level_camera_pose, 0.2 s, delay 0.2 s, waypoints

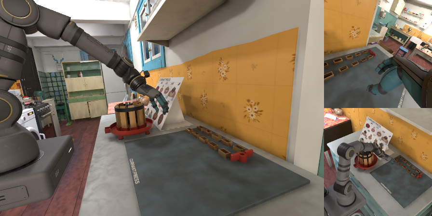R -13 128 582, 31 92 23, 60 0 -80, 41, tips 12 12 105, 18 66 105, 3 66 105. Base. Camera 282, -2 20 98, 100 8 0
R497532395531592523560500420041t500500500i500500500m500500500 B500500500

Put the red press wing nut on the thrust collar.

R521541380537591520548500412042
